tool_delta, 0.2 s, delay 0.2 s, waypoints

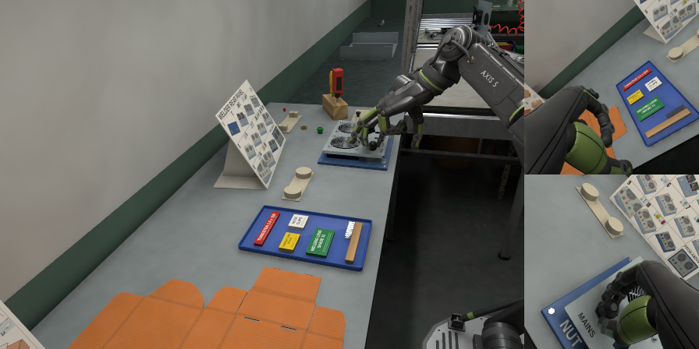R 357 615 1336, 1 100 -1, -99 1 -10, 20, tips 14 29 124, 24 63 125, 6 63 125, -10 41 57, -22 41 52. L 256 360 790, 1 100 0, 94 -1 -35, 61, tips 14 -6 125, 19 -31 88, 4 -132 119, -9 -33 68, -19 -34 62. Base. Camera 690, -3 47 88, 100 7 0

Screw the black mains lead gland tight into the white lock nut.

R501500499500500575486t503517495i499493498m500492497r500501499l500501499 L499500500500500500501t500499500i500500500r500500499l501500501 B500500500
